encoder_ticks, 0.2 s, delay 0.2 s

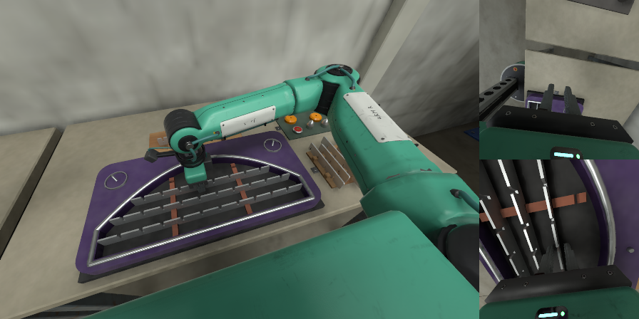R joints 90 19 -93 116 -91 87 7, 430 9 893, 0 0 -100, 100 0 0, 22. L joints 147 83 -119 114 -73 112 -58, 415 483 1106, 0 0 -100, 100 0 0, 22. Torso joints 560. Base. Head -17 50. Camera 128 -20 1347, 61 -19 -77, -29 -96 0
3074,2266,990,3373,1009,3040,2131,22,3724,2996,689,3342,1218,3327,1391,22,560,0,0,2048,1855,2618

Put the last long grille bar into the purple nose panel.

3105,2269,1024,3364,1055,3068,2119,22,3724,2996,689,3342,1218,3327,1391,22,560,0,0,2048,1855,2618
